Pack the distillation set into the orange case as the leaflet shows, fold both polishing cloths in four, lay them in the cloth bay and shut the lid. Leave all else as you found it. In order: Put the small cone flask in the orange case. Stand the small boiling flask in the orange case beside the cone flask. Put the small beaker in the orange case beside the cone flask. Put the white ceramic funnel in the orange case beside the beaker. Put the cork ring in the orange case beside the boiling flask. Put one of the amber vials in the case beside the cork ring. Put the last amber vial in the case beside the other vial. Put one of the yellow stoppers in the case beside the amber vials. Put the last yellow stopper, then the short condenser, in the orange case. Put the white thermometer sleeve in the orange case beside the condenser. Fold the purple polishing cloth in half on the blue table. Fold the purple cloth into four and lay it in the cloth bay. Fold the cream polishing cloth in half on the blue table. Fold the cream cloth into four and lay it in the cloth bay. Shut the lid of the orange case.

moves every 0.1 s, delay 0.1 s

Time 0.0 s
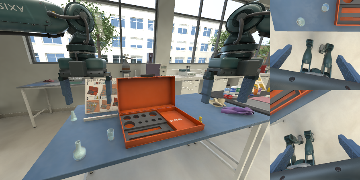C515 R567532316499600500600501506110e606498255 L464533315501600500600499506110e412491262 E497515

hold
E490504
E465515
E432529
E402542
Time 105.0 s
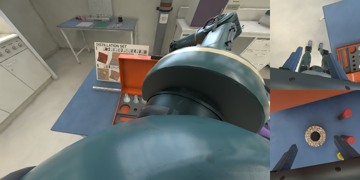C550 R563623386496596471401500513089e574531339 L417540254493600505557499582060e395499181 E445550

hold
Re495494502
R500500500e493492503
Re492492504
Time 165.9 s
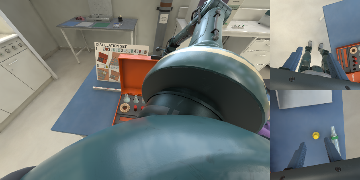C550 R549621406476597501503500600044e561522345 L417540254493600505557499582060e395499181 E445550

Re496499502
hold
hold
hold
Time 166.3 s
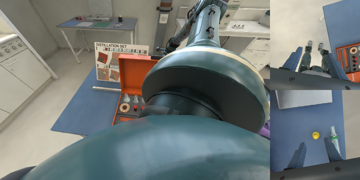C550 R549621406476597501503500600044e558521346 L417540254493600505557499582060e395499181 E445550

R500504500
R500509500500500501496
R499514500
R498517500500500500496
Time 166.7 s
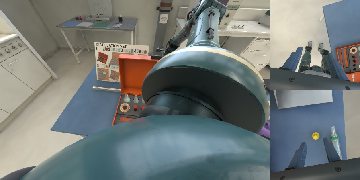C550 R549623406475597501503500600040e559523347 L417540254493600505557499582060e396499181 E445550

R497519501
R497519501500500500500
R497519500
R498518500500500500497e501517502
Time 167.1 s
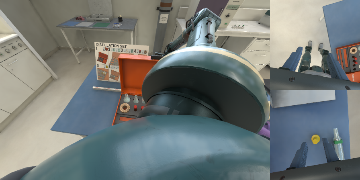C550 R548631406475597500503500600037e560530347 L417540254493600505557499582060e396499181 E445550

R499515500
R499510501
hold
R500501500
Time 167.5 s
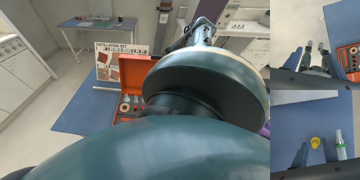C550 R547636406475597500503500600034e560535347 L417539254493600505557499582060e396499181 E445550

hold
hold
R500500500500500500496
hold
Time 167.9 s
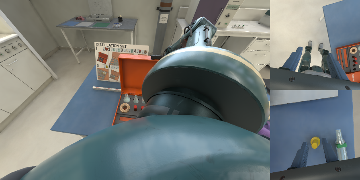C550 R547636406475597500503500600034e561536347 L417539254493600505557499582060e396499181 E445550

R500500500500500500496
R500500500500500500496
R500500500500500500496
R500500500500500500496
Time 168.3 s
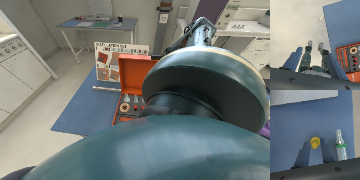C550 R547636406475597500503500600024e561536347 L417539254493600505557499582060e396499181 E445550

R500500500500500500496
R500500500500500500496
R500500500500500500496
R500500500500500500496
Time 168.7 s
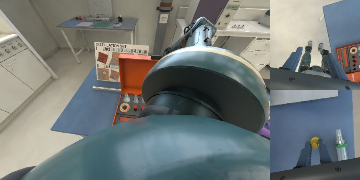C550 R547636406475597500503500600016e561536347 L417539254493600505557499582060e396499181 E445550

R500500500500500500496
R500500500500500500496
hold
R500500500500500500496
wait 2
R500497500
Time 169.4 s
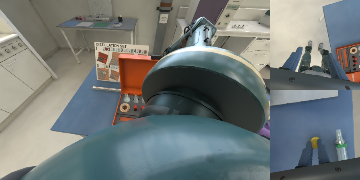C550 R547636406475597500503500600014e561536347 L417539254493600505557499582060e396499181 E445550

R499494500
R499491500
R500490500
R500489500
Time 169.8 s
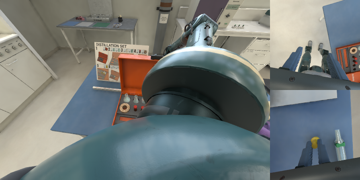C550 R547634406475597501503500600014e560533347 L417539254493600505557499582060e396499181 E445550

R500487499
R500480499
R501473498
R501468498
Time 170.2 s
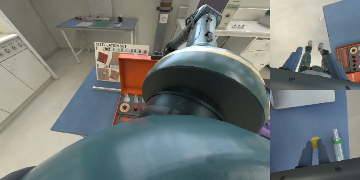C550 R547627406475597501503500600014e559527347 L417539254493600505557499582060e395499181 E445550

R502466497
R502465497
R502465497
R502464498
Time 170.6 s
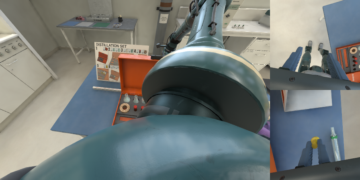C550 R548612405475597501503500600014e557515345 L417539254493600505557499582060e395499181 E445550

R502464497
R501463496500497500500
R500461495500494500500
R499457494499491500500
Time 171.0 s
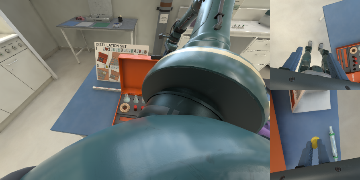C550 R549596403476597501500500600014e556504341 L417539254493600505557500582060e395499181 E445550

R499455492499489500500
R499454492500488500500
R499455492500488500500
R499454492499488500500
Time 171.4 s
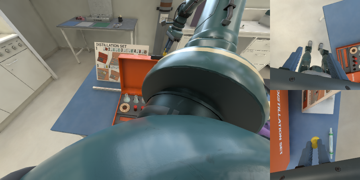C550 R548577400476597497484500599014e555494335 L417539254493600505557499582060e396499181 E445550

R498454492499487500500
R498454492500487500500
R498455491500487500500
R496456488499487500500
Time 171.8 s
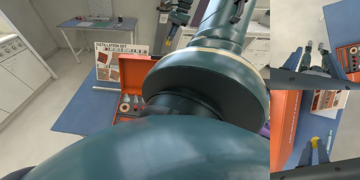C550 R548558396477597492466500594014e554487329 L417539254493600505557499582060e396499181 E445550

R492460485499486501500e506490485
R488472481500485501500e513492484
R486484478500484500500e515494483
R483494476499484500500e516497484
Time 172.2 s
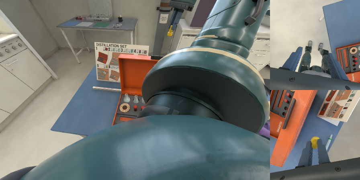C550 R544543389479597487447499585014e556483322 L417540254493600505557499582060e395499181 E445550

R479497474499484500500e519500485
R478499472499483500500e521503486
R478499472500483501500e522507488
R478500472500484501500e522510491
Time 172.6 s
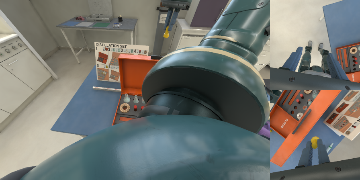C550 R536542377484597482428500569014e564482316 L417540254493600505557499582060e395499181 E445550

R478499472499484500500e521513495
R478499472499484500500e519516499
R478499472499483501500e517517501
R478499472500483501500e511511501
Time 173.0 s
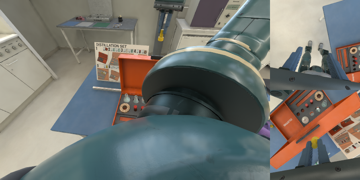C550 R527541365488597479413500550014e573487313 L417539254493600505557499582060e395499181 E445550

R479499472500484500500
R479499472499484500500
R478498472499484500500
R478499472499484501500
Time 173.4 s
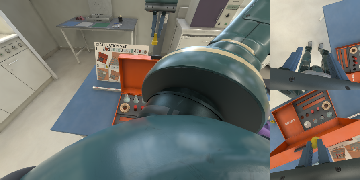C550 R518541353494597477404500527014e575489313 L417539254493600505557499582060e396499181 E445550

R479499472500484501500
R479499472500483501500
R478499472500483500500
R478499473499484500500
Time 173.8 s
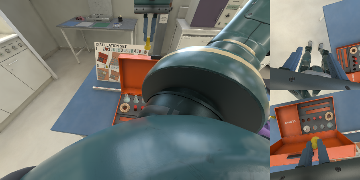C550 R509540341499597476400500503014e574489314 L417540254493600505557500582060e395499181 E445550

R479499473499484500500
R480501474499484501500
R482505476500484501500
R485515479500485501500
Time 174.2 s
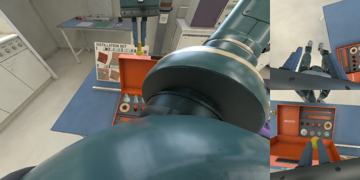C550 R501541329505597476402500479014e569487317 L417540254493600505557500582060e395499181 E445550

R489526483499486500500
R494537489499488500500
R499544494500490500500
R502547497500491501500
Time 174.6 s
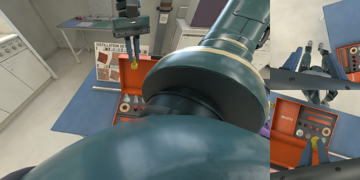C550 R497553323510597477408500460014e565487322 L417540254493600505557499582060e396499181 E445550

R502546497500491501500
R502546497500490500500
R501546497501490500500
R501547497501491500500
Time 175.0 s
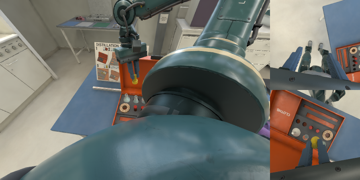C550 R498573322513597478415500448014e562492329 L417539254493600505557499582060e395499181 E445550

R502547497500491500500
R503546497500490501500
R506545497500491501500e481512517
R513540496500494500500
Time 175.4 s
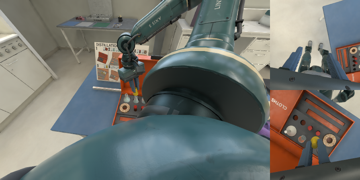C550 R499593320515597481423500436014e554498338 L417540254493600505557499582060e395499181 E445550

R521535495
R529528495501501500500
R533523495500503501500
R532521495500504500500
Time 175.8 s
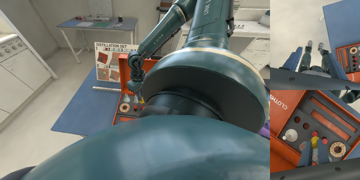C550 R509608319516597481424500435014e552502341 L417540254493600505557499582060e395499181 E445550

R530521495500504499500
R522521495
R514521495
R507522496
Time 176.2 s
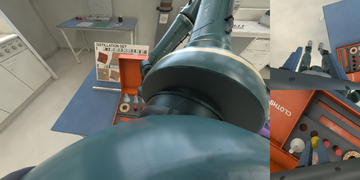C550 R519617317515597480422500438014e555504341 L417540254493600505557499582060e395499181 E445550

R503522497
R502518497e501520508
R501512498
R500505499
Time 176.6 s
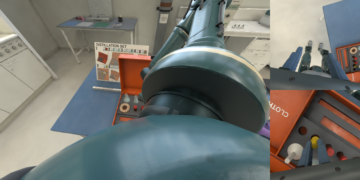C550 R521625315515597480421500438014e556513345 L417539254493600505557499582060e395499181 E445550

hold
R500500500
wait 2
R501502501
R502505501
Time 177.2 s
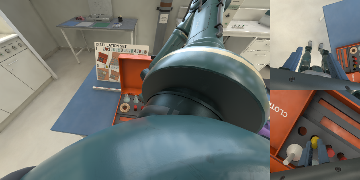C550 R521626315515597480421500438014e556514345 L417539254493600505557499582060e396499181 E445550

R501506501
R501506501
hold
hold
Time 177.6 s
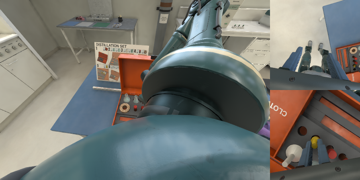C550 R522628316515597480421500438014e557517346 L417539254493600505557499582060e395499181 E445550

hold
R499502500
R499504500
R500506500
R500506500
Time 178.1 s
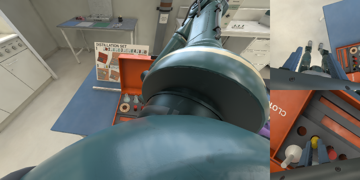C550 R521629316515597480421500438014e557519346 L417539254493600505557499582060e396499181 E445550

R500504500
hold
hold
R500504500
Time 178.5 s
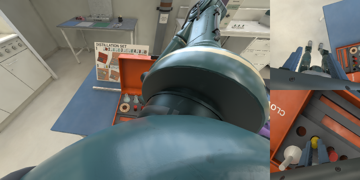C550 R521631316515597480421500438014e558521346 L417539254493600505557499582060e395499181 E445550

R500507500
R500509500
R500508500
hold
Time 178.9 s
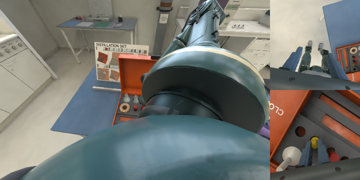C550 R521633316515597480421500438014e560525346 L417539254493600505557499582060e395499181 E445550

R500501500
hold
hold
R500500500500500500515
hold
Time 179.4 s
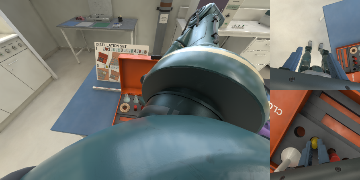C550 R521634316515597480421500438014e561527346 L417539254493600505557499582060e396499181 E445550

hold
hold
hold
hold
R500493500
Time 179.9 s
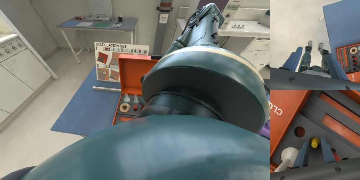C550 R521634316515597480421500438029e561527346 L417539254493600505557499582060e395499181 E445550

R499485501500500500506
R498476502
R498471502500500500505
R498469503
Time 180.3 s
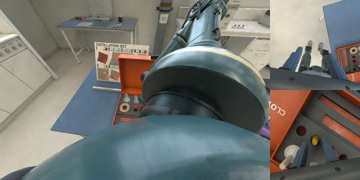C550 R521629316515597480421500438035e557518346 L417539254493600505557499582060e396499181 E445550

R498470502
R499476501e494469487
R499484501
R500492501
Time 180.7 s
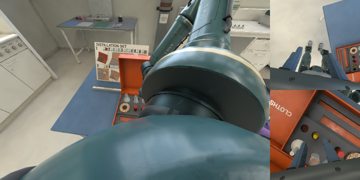C550 R520616317515597481421500438039e554502341 L417539254493600505557499582060e395499181 E445550

hold
R500500500
hold
B499500500
B495497500
